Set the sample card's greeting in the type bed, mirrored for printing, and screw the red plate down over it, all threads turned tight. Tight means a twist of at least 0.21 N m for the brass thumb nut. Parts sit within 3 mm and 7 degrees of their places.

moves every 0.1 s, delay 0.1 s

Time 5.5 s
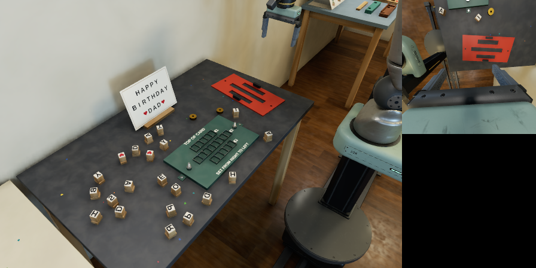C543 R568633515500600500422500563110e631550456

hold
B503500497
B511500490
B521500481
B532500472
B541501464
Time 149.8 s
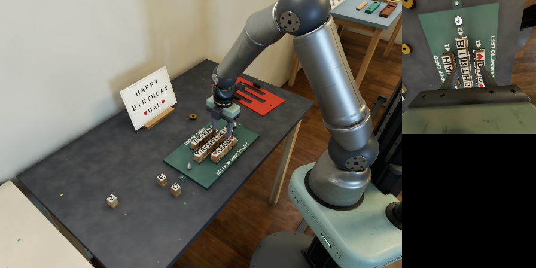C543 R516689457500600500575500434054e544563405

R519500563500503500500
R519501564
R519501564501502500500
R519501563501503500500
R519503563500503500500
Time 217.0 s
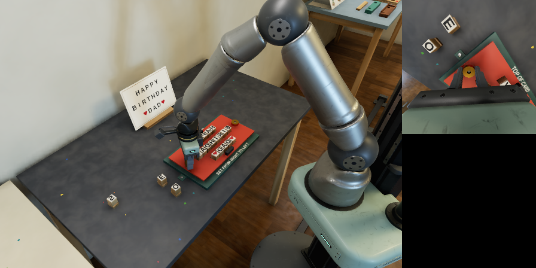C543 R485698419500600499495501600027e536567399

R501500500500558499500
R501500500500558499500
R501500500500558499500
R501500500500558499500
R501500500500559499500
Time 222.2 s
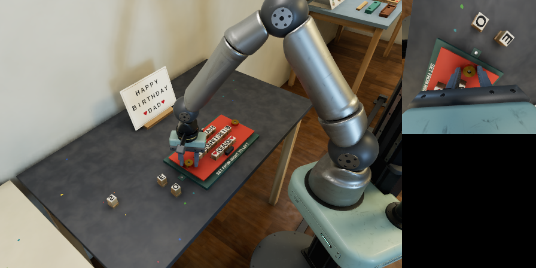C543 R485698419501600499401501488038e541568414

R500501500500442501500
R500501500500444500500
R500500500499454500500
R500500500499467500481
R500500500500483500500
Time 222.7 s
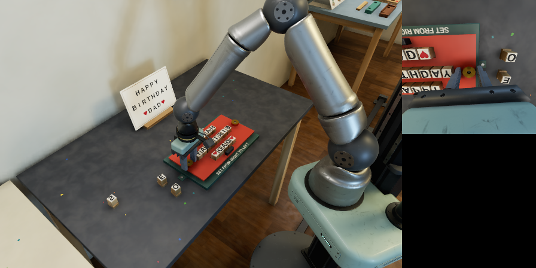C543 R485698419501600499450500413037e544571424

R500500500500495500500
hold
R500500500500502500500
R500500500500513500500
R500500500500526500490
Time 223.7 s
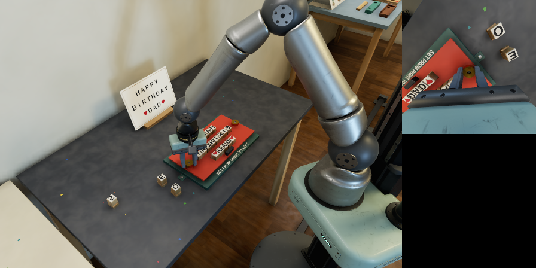C543 R485699419500600499400500495027e540568414

R501500500501558499500
R501500500500558499500
R501500500500558499500
R501500500500558499500
R501500500500558498500
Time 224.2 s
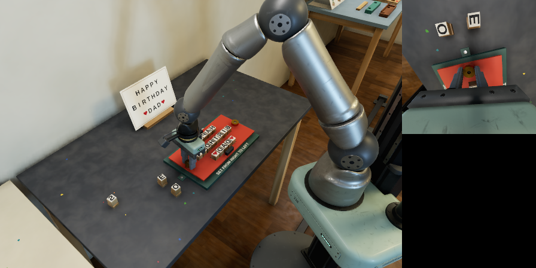C543 R485699419499600499451500587027e537567403

R501500500500559498500
R501500500500559499500
R501500500500558499500
R501500500500558499500
R501500500500558499500
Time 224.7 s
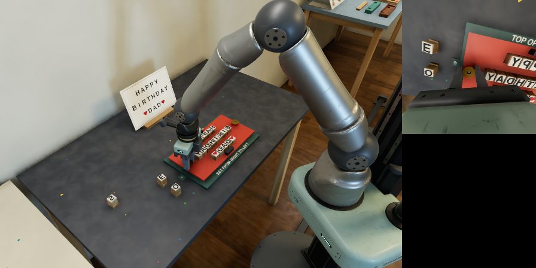C543 R485699420500600499558501582027e533568393

R501500500500558499500e492505477
R501500500500558499500
R501500499500558499500
R501500499500558499500
R501500499500558499500
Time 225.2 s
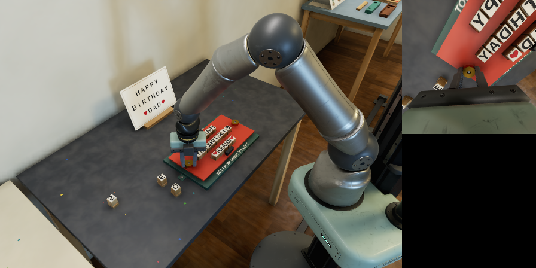C543 R485699420500600499599500484027e530571381

R501500499500558498500
R500500500500558498500
R500500500500558499500
R500500500500556499500
R500500500500549499500
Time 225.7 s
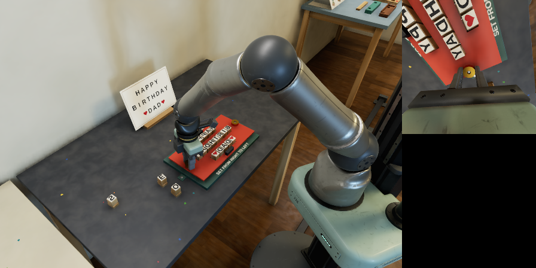C543 R485699419501600499530499405027e525577369

R500500500500540500500
R500500500500533500500
R500500500500528500500
R500500500500523500500
R500500500500520499500
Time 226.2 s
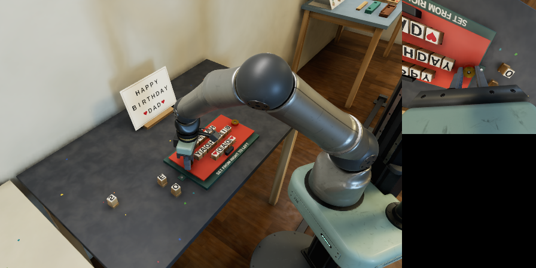C543 R485699419500600499472499404027e523581363

R500500500500518499500
R500500500500515500500
R500500500500512500500
R500500500500509500500
R500500500
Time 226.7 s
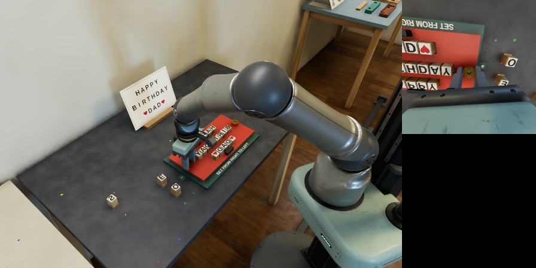C543 R485699419501600499449500414029e522583361

hold
hold
R500500500500501500510
R500500500500501500509
hold
hold
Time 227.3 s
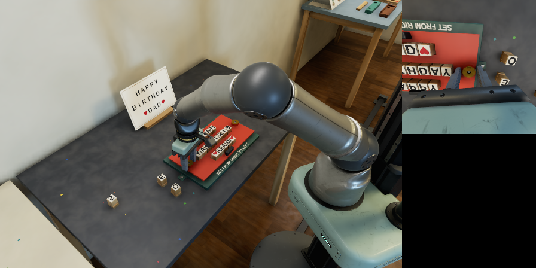C543 R485699419500600499448500415038e522583360

R501496500
R502490499
R506478498
R511463496
R515453495
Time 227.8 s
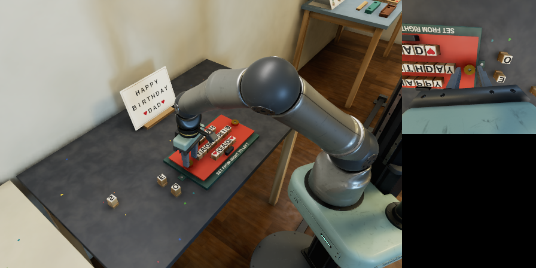C543 R488689419500600499448499415038e529577359

R517450494e536473490
R517450495500500499540e537476491
R516450495500500499540e538477494
R513459496500500500540e532482496
R507473498500500500533e520490498
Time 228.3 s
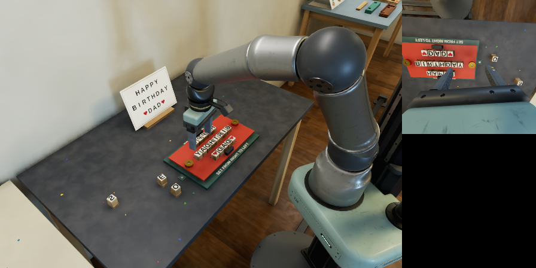C543 R496662416500600499448499415089e549563355

R502486499
hold
R500499500
R500500500
hold
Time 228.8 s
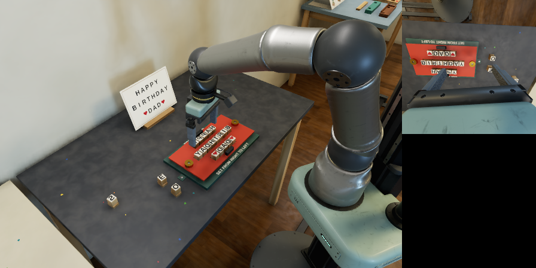C543 R497659416500600499448500415110e552562355

hold
hold
hold
hold
hold
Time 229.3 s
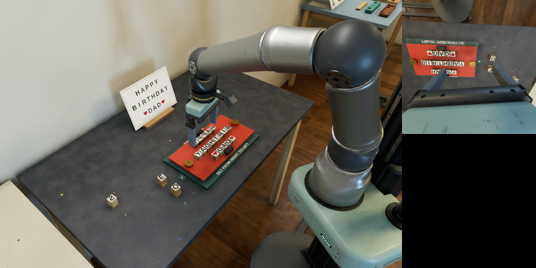C543 R497659416500600499448500415110e552562355

done
